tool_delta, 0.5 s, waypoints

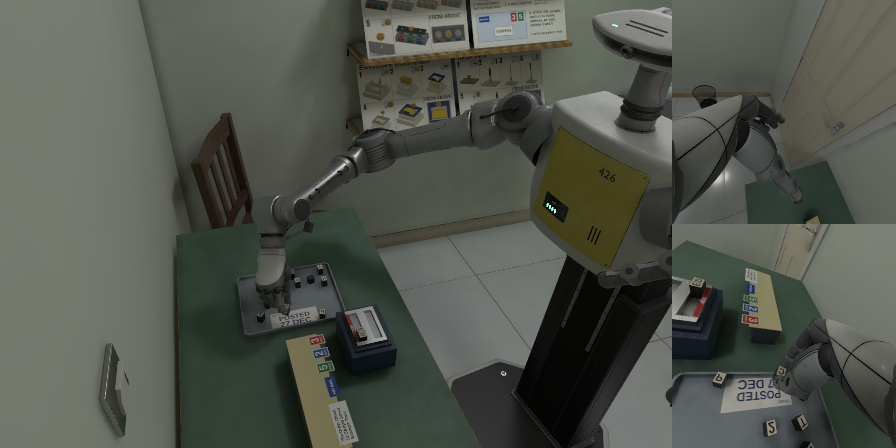R -123 871 816, 19 98 -4, -22 0 -98, 4, tips 16 37 134, 17 65 135, 7 49 67, -11 46 60. L 291 356 302, -75 66 3, -20 -27 94, 104, tips 9 10 133, 25 -112 135, 6 -113 135, -11 -113 131. Base. Camera 939, 0 61 80, 100 0 0

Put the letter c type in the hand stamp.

R606520454486499561496t501513496i502488496m500500500r500499501 L499501499 B500500500
